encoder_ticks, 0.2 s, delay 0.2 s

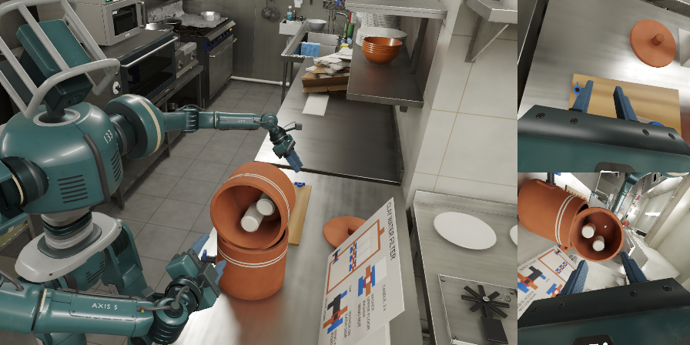R joints 97 34 -116 82 16 59 123, 475 0 307, -25 96 -10, -58 -7 81, 60. L joints -37 65 46 69 -89 55 -31, 342 735 129, 62 10 -78, 23 -97 6, 38. Torso joints 487. Base. Camera 887 -551 919, -42 75 -51, 86 51 4
3150,2433,723,2987,2225,2721,3449,60,1622,2786,2571,2829,1038,2673,1698,38,487,0,0,2048

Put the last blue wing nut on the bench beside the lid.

3150,2433,723,2987,2225,2721,3449,60,1680,2876,2369,2695,997,2605,1883,38,487,0,0,2048
